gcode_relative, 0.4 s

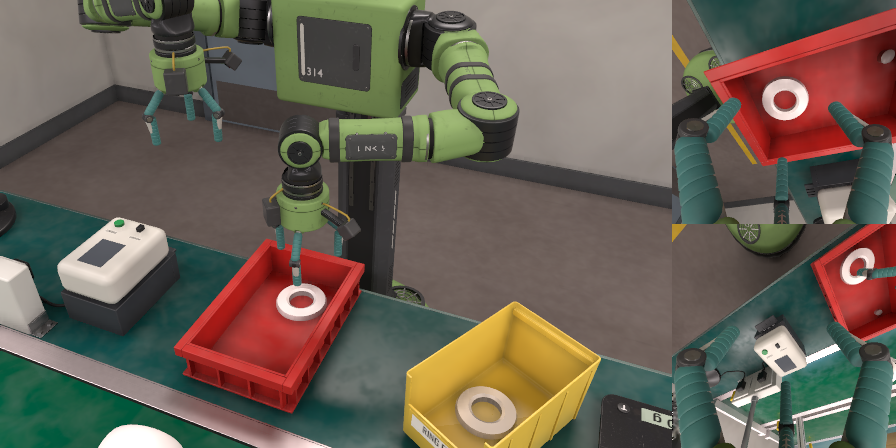R 440 -134 291, 0 0 -100, 0 100 0, 102. L 482 97 116, 0 0 -100, 98 20 0, 102. Camera 1190 450 760, -75 -31 -58, -39 92 0

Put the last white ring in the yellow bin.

T1 G91 G1 X0.0 Y-0.1 Z0.0
T2 G91 G1 X-1.7 Y-4.9 Z-17.1 A0.4 B-0.2 C-1.1 S102.0
